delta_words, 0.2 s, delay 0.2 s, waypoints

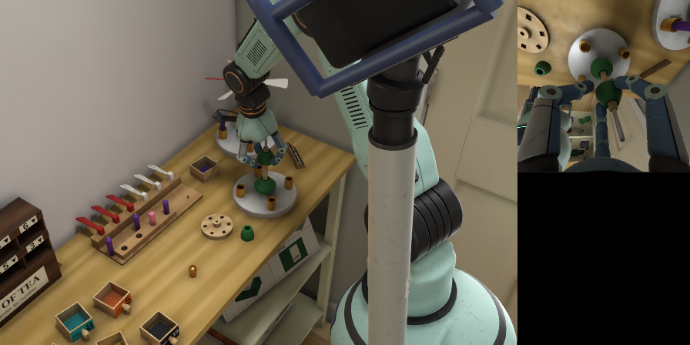R 19 902 1096, 15 98 11, 73 -18 66, 39, tips 0 -25 145, 27 11 146, -26 10 145. Base. Camera 1815, 1 65 76, 100 -1 0

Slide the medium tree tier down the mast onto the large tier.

R down 26 away 2 tipaway 6 tipright 7 close 15t500499500i491499498m509500498 B500500500
